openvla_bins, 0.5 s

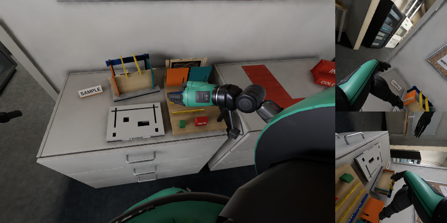R 69 -57 532, -14 -25 96, -99 9 -12, 96, tips 15 -11 123, 24 104 125, 6 106 125, -10 40 66, -21 39 60. L -395 -7 342, 33 -53 78, 94 23 -24, 96, tips 15 12 123, 21 -106 124, 4 -106 125, -13 -107 122, -28 -104 102. Base. Head -26 50. Camera 1317, 4 -58 -81

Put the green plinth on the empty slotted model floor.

129 199 168 126 130 128 149 128 145 128 128 113 128 128 112 128 128 128 128 128 128 128 128 128 128 128 128 128 255 128 128 128 128 128 128 128 128 128 128 128 128 128 128 128 128 128 128 128 128
